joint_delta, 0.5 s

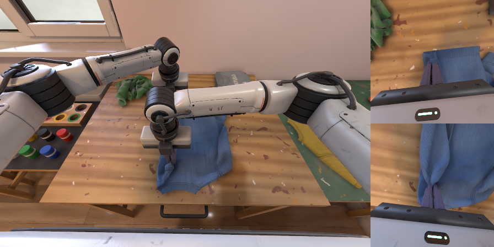R joints 84 4 -93 99 -97 88 95, 350 53 857, 0 -1 -100, 0 -100 1, 4. L joints 86 12 -88 65 74 -81 -126, 617 62 885, 24 0 -97, 1 -100 0, 3. Torso joints 342. Base. Camera 146 1 1306, 63 1 -77, 1 -100 0

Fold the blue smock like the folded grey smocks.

R500500500500500500500497 L470471490458478534490499 B500500500
